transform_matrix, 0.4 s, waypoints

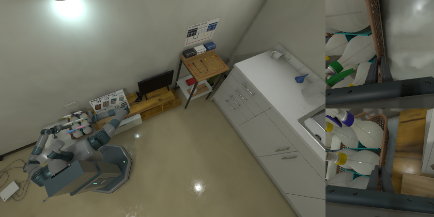R 552 -128 59, 41 45 -79, -18 -81 -56, 10. L 658 102 58, 18 -58 -79, 18 81 -55, 10. Base. Camera -426 -447 1708, 32 -30 -90, -61 -79 4
right matrix: 0.894 -0.179 0.410 0.552 -0.370 -0.811 0.452 -0.128 0.252 -0.556 -0.792 0.059; gripper: 0.010
left matrix: -0.967 0.177 0.184 0.658 0.038 0.814 -0.580 0.102 -0.252 -0.553 -0.794 0.058; gripper: 0.010
base: 0.000 0.000 0.000

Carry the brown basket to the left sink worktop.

right matrix: 0.908 -0.140 0.395 0.548 -0.335 -0.808 0.485 -0.127 0.251 -0.572 -0.780 0.227; gripper: 0.000
left matrix: -0.967 0.135 0.215 0.643 -0.016 0.812 -0.584 0.107 -0.253 -0.568 -0.783 0.227; gripper: 0.000
